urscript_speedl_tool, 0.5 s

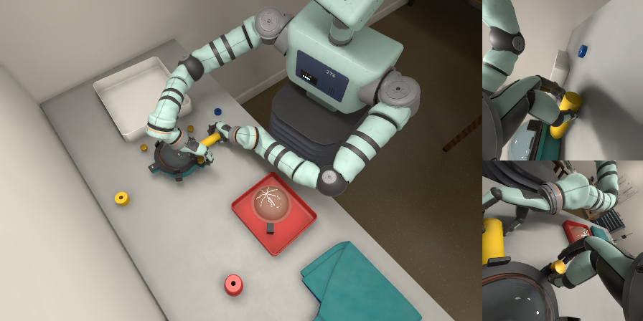R -129 892 494, 0 100 0, 97 0 -25, 32, tips 13 17 104, 17 62 105, 4 62 105. L -93 955 622, -54 84 -1, 57 35 -75, 25, tips 16 -20 104, 20 -58 105, 9 -58 105. Base. Camera 979, 1 88 48, 100 -1 0

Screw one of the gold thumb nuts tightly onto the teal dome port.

speedl(in_tool([0.000, 0.000, 0.001, 0.00, 0.00, 0.00]), a=5) # right
rq_move(152) # right
set_thumb([0.000, 0.000, 0.000]) # right
set_index([0.000, 0.000, 0.000]) # right
set_middle([0.000, 0.000, 0.000]) # right
speedl(in_tool([0.000, -0.001, 0.000, 0.00, 0.00, 0.00]), a=5) # left
rq_move(222) # left
set_thumb([0.000, 0.000, 0.000]) # left
set_index([0.000, 0.000, 0.000]) # left
set_middle([0.000, -0.002, 0.002]) # left
set_base([0.000, 0.000, 0.000])
